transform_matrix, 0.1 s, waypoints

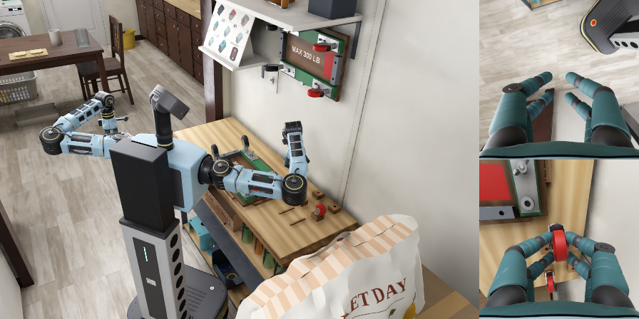R 402 -440 151, 16 -12 -98, 79 -57 20, 13, tips 18 -15 130, 19 15 130, -19 16 130, -19 -13 130. L 231 448 164, 0 0 -100, -75 -66 0, 19, tips 18 17 131, 19 -18 131, -19 -18 131, -19 17 131. Base. Camera -942 -755 1129, 75 34 -57, 41 -91 1
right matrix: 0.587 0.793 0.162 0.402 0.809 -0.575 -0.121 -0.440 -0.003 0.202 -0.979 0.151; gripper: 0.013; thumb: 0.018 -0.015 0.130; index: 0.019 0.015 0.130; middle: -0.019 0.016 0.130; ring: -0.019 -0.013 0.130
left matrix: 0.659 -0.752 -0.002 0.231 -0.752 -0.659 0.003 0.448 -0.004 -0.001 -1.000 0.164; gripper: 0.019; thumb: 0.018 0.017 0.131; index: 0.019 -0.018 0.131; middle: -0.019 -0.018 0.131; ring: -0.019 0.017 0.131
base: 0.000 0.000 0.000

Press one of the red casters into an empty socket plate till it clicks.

right matrix: 0.587 0.798 0.136 0.394 0.809 -0.579 -0.100 -0.376 -0.001 0.169 -0.986 0.154; gripper: 0.000; thumb: 0.018 0.025 0.099; index: 0.019 -0.035 0.077; middle: -0.019 -0.035 0.075; ring: -0.019 0.036 0.075
left matrix: 0.657 -0.754 -0.005 0.231 -0.754 -0.657 -0.002 0.448 -0.002 0.005 -1.000 0.165; gripper: 0.018
